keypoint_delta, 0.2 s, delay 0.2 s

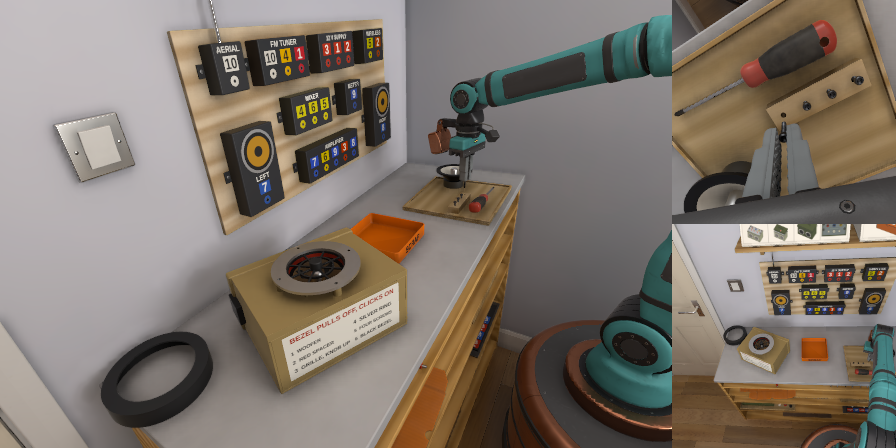R 343 395 996, 0 100 0, -77 0 -64, 7. Camera 1301, -5 46 89, 99 10 0

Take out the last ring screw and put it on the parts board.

R500522501495499495506499504
